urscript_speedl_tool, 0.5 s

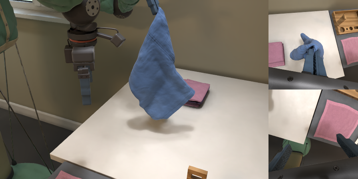R -120 314 591, -1 100 0, 12 0 -99, 110. L 71 174 873, 35 84 -41, -73 -2 -68, 3. Base. Camera 622, 0 47 88, 100 0 0

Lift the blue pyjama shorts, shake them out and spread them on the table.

speedl(in_tool([0.000, 0.001, 0.000, 0.00, 0.00, 0.00]), a=5) # right
rq_move(0) # right
speedl(in_tool([0.002, -0.009, 0.015, 0.31, -0.13, -0.56]), a=5) # left
rq_move(255) # left
set_base([0.000, 0.000, 0.000])
